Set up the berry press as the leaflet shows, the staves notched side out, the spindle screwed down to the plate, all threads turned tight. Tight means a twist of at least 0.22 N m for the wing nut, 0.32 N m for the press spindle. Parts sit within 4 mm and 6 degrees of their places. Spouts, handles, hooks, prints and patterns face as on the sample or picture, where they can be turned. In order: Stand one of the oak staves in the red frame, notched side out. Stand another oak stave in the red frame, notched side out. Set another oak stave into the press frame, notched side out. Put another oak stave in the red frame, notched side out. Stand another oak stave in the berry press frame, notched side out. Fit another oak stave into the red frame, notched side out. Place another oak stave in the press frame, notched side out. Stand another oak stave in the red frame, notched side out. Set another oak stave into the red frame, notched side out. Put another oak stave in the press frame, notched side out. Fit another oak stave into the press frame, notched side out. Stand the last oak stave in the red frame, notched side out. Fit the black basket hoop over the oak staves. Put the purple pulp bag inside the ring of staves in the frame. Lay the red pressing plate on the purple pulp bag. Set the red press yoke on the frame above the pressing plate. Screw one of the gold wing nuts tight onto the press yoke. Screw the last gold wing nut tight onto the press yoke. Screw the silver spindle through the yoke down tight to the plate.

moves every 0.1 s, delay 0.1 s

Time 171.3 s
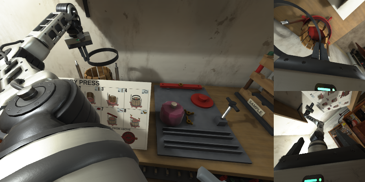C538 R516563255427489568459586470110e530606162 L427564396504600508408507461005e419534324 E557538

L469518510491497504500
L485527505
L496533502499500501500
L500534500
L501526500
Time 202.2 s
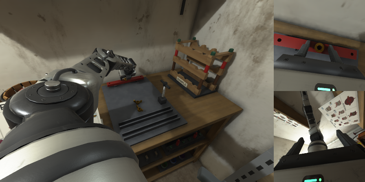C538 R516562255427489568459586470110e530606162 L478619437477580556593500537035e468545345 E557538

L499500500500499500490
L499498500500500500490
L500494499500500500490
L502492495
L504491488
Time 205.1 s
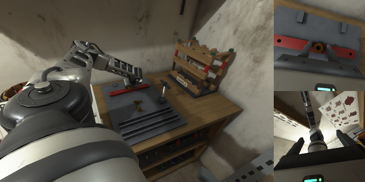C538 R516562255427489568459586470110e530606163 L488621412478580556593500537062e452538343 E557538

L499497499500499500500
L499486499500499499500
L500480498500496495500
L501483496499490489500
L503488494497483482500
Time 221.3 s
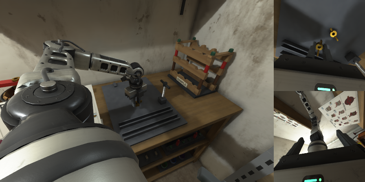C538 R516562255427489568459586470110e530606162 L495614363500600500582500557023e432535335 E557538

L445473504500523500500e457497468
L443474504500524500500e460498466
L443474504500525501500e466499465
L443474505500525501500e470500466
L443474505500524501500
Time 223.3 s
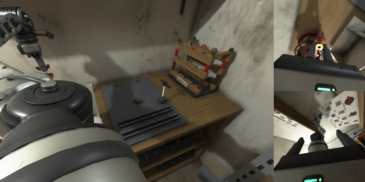C538 R516561255427489568459586470110e531607163 L387567372500600500557500418023e405525303 E557538

L500502500
hold
hold
L501501500
L501503500
L501506500
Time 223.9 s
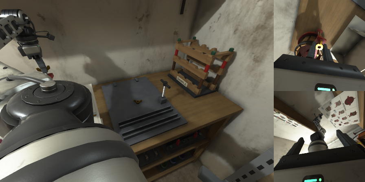C538 R516562255427489568459586470110e531607163 L387568372500600500557500418023e405526303 E557538

L500509500
L500506500
hold
hold
L500502500
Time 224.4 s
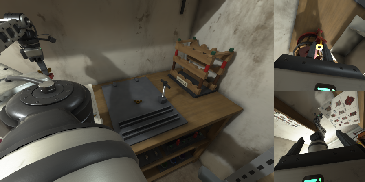C538 R516562255427489568459586470110e531607163 L387571372500600500557500418023e404527303 E557538

L500503500501504500500
L500503500500519500500
L500503500500535500500
L500503500500543500500e499503500
L500503500500545500500
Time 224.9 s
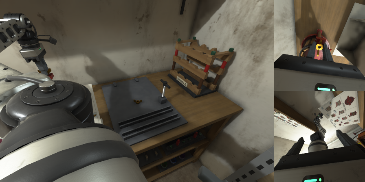C538 R516562255427489568459586470110e530607163 L387571372500600500517500402023e404527302 E557538

L500503500500546500500
L500503500500545500500
L500503500500538500500
L500503500500529500500e500503498
L500500500500517500500
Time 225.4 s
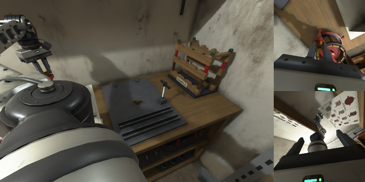C538 R516562255427489568459586470110e530607163 L387571372500600500448500414023e404527302 E557538

L500498501
hold
hold
L500498500500501500533
hold
hold
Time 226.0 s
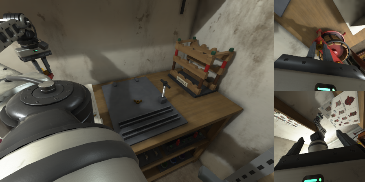C538 R516561255427489568459586470110e531607163 L387571371501600500443500418049e404527302 E557538

L500500500
L500499500
L500493500
L500488498
L500492490500498500500
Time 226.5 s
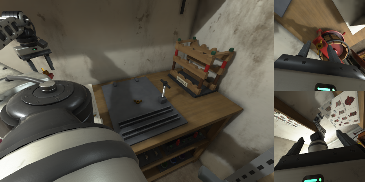C538 R516562255427489568459586470110e531607163 L388568371500600500443500418056e404525302 E557538

L500499479500496500500
L501502470500494500500
L501501468500493500500e489505466
L491500479500493500500e494505481
L479500493499492500500
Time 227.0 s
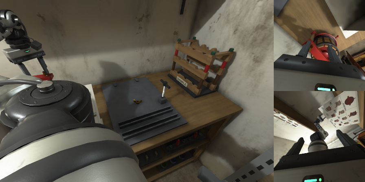C538 R516562255427489568459586470110e530607163 L386568359500600500452500412056e399527289 E557538

L475501509499492500500
L480501521500493500500
L490501528500493500500
L503500528500493500500
L517500518501493501500
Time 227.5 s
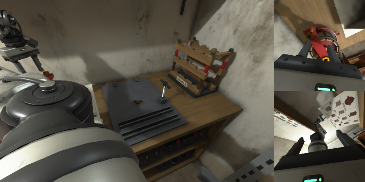C538 R516562255427489568459586470110e531607163 L379568368501600499465500406056e404525302 E557538

L527500503501492501500
L529500487500492500500e490505478
Re499499500 L527500477500493499500e488508470
L513500472500493499500
L497500473500493500500
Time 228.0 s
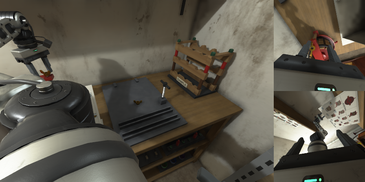C538 R516562255427489568459586470110e530606162 L391569362500600500478500402056e400528291 E557538

L483500485499493500500
L475500499499493500500
L473500515500493500500
L476500524500492500500
L493501526500492500500
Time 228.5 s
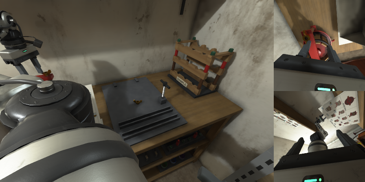C538 R516562255427489568459586470110e530607163 L380568363501600500492500400056e402526296 E557538

L512501522500493500500
L525500511501493501500e500504504
L530500499501493501500
L530500485501493500500
L526500476500493499500
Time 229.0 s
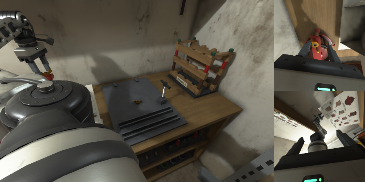C538 R516562255427489568459586470110e530606162 L392569366499600500505500400056e402527295 E557538

L509500476500493499500
L489500481499493499500
L476500491499493499500
L471501503500492500500
L474501515500492501500
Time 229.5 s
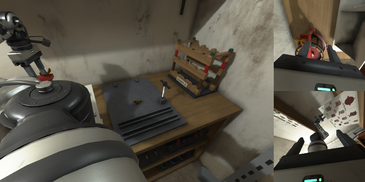C538 R516562255427489568459586470110e530606163 L387569360501600500519500402056e400527290 E557538

L482500523500493501500
L499500524500493501500e509501524
L517501520500492500500
L531500509501492500500
L536500499501493500500
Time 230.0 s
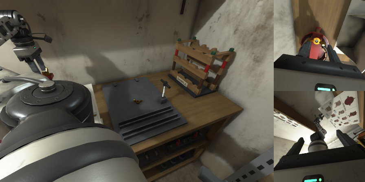C538 R516562255427489568459586470110e531607163 L389568369500600500533500405056e403526299 E557538

L529500486500494500500
L516500478500493500500
L498500478500493499500e493505479
L482500484500493499500
L471501494499493500500
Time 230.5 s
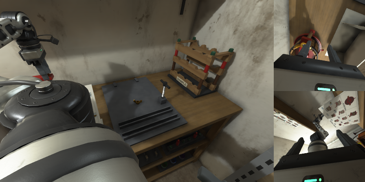C538 R516563255427489568459586470110e530606162 L392570360500600501545500411056e399529289 E557538

L467501503499492500500
L477501515500492500500
L492500524500492501500
L508500524500494501500
L518500517501494500500
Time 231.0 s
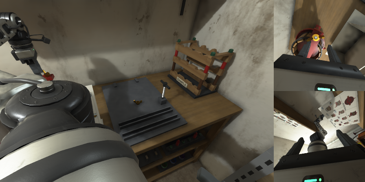C538 R516563255427489568459586470110e530606162 L386570368500600499556499417056e403527298 E557538

L520500509501495500500e502503504
Re501503501 L517500505500497500500e501504502
L500501505
L483503506
L483508503
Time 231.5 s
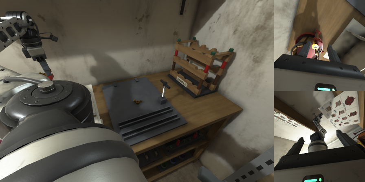C538 R516562255427489568459586470110e530606163 L388570372500600500561500420056e404527302 E557538

L494511501
L500508500
hold
hold
hold
hold
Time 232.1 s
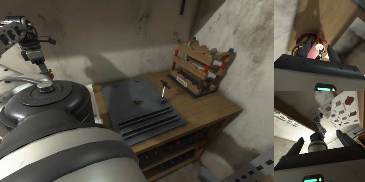C538 R516562255427489568459586470110e530606163 L387573372500600500560500420056e404528302 E557538

L500500500500499500460
L500500500500499500460
L500500500500500500460
L499500500500500500478
L499500500500502500500
L499500500500513500500
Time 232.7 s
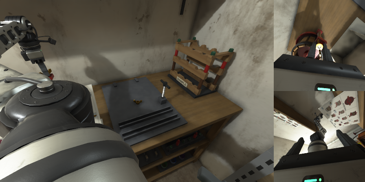C538 R516562255427489568459586470110e530606163 L387573372500600500561500421022e404528302 E557538

L499500500500525500500
L499500500500531500500
L499500500500532500500e500502501
L499500500500532500500
L499500501500532500500
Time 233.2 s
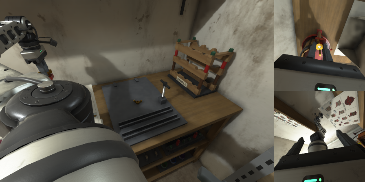C538 R516562255427489568459586470110e530606162 L387573372500600500518499402022e404528302 E557538

L499500501501532500500
L499500501501532500500
L500500501500529500500
L501500500500523501500e500502500
Re500501500 L501500500500513501500
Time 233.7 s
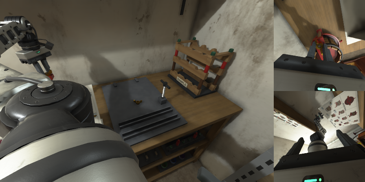C538 R516562255427489568459586470110e530607163 L387573372500600500466500406023e404528302 E557538

L501500500500506500500
hold
hold
hold
hold
L501500501499502500527
